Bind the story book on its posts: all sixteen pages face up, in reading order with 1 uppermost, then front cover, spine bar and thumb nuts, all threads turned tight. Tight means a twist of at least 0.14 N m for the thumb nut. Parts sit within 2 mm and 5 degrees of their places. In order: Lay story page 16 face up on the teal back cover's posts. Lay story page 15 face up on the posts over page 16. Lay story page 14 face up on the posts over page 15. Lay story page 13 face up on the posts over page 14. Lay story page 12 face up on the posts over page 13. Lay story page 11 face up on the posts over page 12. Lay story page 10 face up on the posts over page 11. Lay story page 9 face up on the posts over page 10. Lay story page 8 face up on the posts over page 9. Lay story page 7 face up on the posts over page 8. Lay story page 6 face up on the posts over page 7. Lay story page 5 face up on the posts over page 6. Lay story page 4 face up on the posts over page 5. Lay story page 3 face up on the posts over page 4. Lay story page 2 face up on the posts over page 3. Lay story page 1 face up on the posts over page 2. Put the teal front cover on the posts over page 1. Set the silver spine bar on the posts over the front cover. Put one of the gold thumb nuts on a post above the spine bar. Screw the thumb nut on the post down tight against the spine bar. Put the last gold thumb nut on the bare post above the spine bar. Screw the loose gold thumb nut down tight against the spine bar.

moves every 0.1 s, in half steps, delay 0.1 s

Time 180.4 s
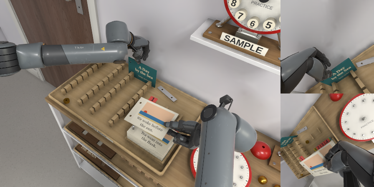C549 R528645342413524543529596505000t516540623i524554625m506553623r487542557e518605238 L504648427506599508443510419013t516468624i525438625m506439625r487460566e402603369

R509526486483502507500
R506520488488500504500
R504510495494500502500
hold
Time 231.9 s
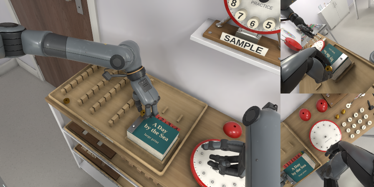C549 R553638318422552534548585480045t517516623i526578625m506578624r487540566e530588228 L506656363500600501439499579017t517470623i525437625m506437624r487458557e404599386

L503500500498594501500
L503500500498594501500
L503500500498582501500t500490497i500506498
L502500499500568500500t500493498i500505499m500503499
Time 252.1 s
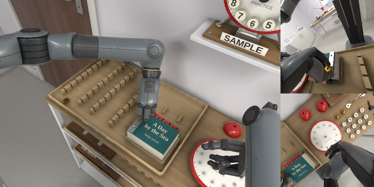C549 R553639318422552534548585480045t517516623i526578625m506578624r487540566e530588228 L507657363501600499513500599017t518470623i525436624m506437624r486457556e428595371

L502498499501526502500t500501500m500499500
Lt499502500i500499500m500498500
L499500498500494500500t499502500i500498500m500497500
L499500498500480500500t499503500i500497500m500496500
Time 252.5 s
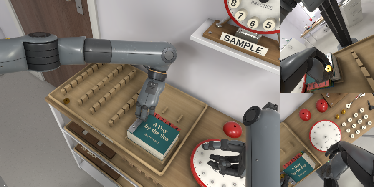C549 R554639318422552534548585480045t517516623i526578625m506578624r487540566e530588228 L507656363500600500534500594020t518472623i525434625m506436624r486457556e436592363

L498500501500464500500t499506500i501494499m500495500r500501504e459510542
L498500501500444500500i500496500m500495501r500503506
L498502501500424500500t500503500r500502508
L497502500502406499500e400524570
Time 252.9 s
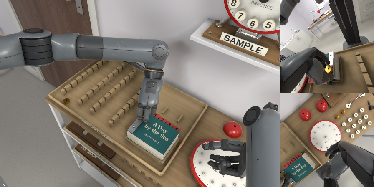C549 R554639318422552534548585480045t517516623i526578625m506578624r487540566e530588228 L507656363500600500508500600031t517477623i526429624m506430624r487459560e428594372

L497500500502398499500r500500504
L497500500499396498500t500500501
L497500500499396498500r500500502
L498500497499402498500e427536511
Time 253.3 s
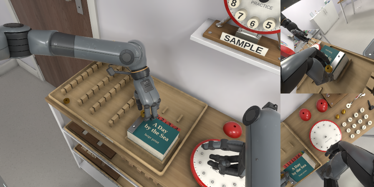C549 R553639318422552534548585480045t517516623i526578625m506578624r487540566e530588228 L507657363499600501438499579033t517478623i526429625m506429625r487460566e407598385

L499500496500404497500e443570486
L502500499500402497500
L503498500500398497500
L502498499502396499500
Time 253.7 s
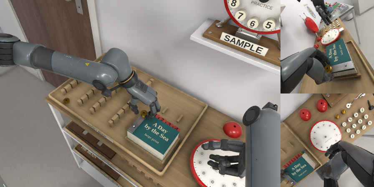C549 R553639318422552534548585480045t517516623i526578625m506578624r487540566e530588228 L506657363499600499400499507033t517478624i526429625m506429625r487460567e394612382

L502498499503396500500
L503498500503394500500
L502500499503400500500t500494500i500505500m500505500
L502500499503412500500m500506500
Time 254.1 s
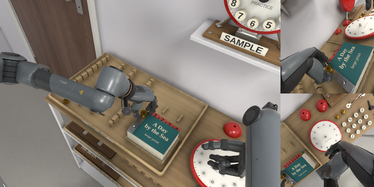C549 R553638318422552534548585480045t517516623i526578625m506578624r487540566e530588228 L506656363500600499418499442033t517478624i526429625m506429625r487460567e399620375

L500500500503430500500t500494500i499506500m500506500
L500498500503450500500t500499499i500501499m500501499
L499498498503470500500t500494498i500504499m500503498r500500499
Lt501488497i500506499m500506498r500500497
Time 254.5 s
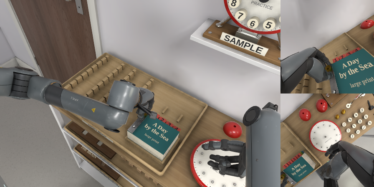C549 R554639318422552534548585480045t517516623i526578625m506578624r487540566e530588228 L507656363500600499459500409021t517472624i525434625m506434625r487460567e410625365

L498500501501496502500t501484496i499508499m500508498
Lt501486496i499508498r500500497
Lt501486496m500507498r500500497
L498500501500506500500r500500497
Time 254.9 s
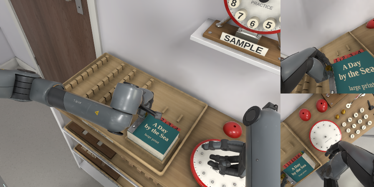C549 R554639318422552534548585480045t517516623i526578625m506578624r487540566e530588228 L507656362500600500465500406017t517469623i525436625m506436624r487460564e411625363

L498500501500516500500r500500497
L498500501500532500500t501487496r500500497e477492526
L498500501498550501500
L500502503498570501500t501488497i500506498m500505498r500499497
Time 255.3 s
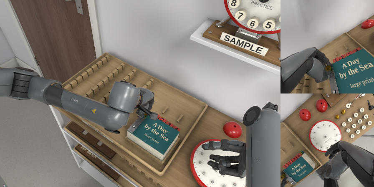C549 R554639318422552534548585480045t517516623i526578625m506578624r487540566e530588228 L507656363500600500453500412017t517469623i525436624m506437624r487460560e409624366

L500502503500590500500e441474552
L498502501499600498500t501488497
L498502501497606500500r500499499
L500502503498606501500
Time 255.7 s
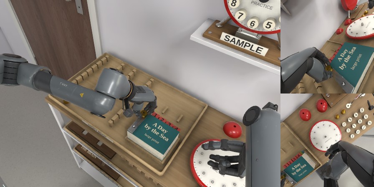C549 R553638318422552534548585480045t517516623i526578625m506578624r487540566e530588228 L506656363500600501410500456017t517470623i525436624m506437624r487459557e397619377

L501502502500604500500
L500504503497600500500
L500504503497598500500
L501504502498598501500
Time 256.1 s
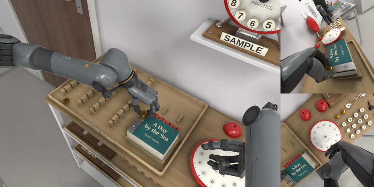C549 R553638318422552534548585480045t517516623i526578625m506578624r487540566e530588228 L506656363499600501405499532017t517470623i525436624m506437624r487458557e396607385

L501502502498602501500
L503502500498604501500
L503502500498606501500
L502502499498604501500t500487496i499507498r500499500
